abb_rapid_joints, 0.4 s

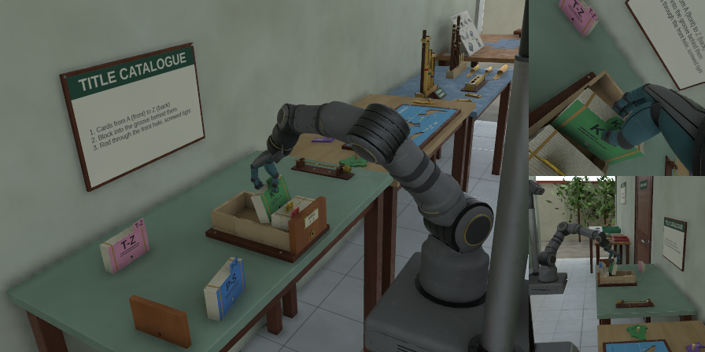R joints 122 -39 98 101 59 49 -46, 540 -25 142, -7 -9 -99, 100 3 -7, 25, tips 11 21 104, 19 57 105, 3 59 105. Torso joints 501. Base. Camera -160 915 677, 55 -73 -39, -82 -57 -7
MoveAbsJ [122.2,-38.9,97.8,100.7,59.5,48.7,-46.0], vmax, fine, tool0;
g_MoveTo 24.7;
Set_thumb [10.7,20.7,104.2];
Set_index [19.1,57.1,105.0];
Set_middle [3.3,58.9,105.1];
Set_torso [500.9];
Set_base [0.0,0.0,0.0];

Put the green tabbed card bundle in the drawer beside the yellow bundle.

MoveAbsJ [126.3,-37.2,103.0,104.0,64.4,46.0,-51.2], vmax, fine, tool0;
g_MoveTo 9.8;
Set_thumb [14.7,47.6,94.2];
Set_index [17.8,42.0,100.0];
Set_middle [3.4,49.8,102.0];
Set_base [0.1,0.0,0.0];
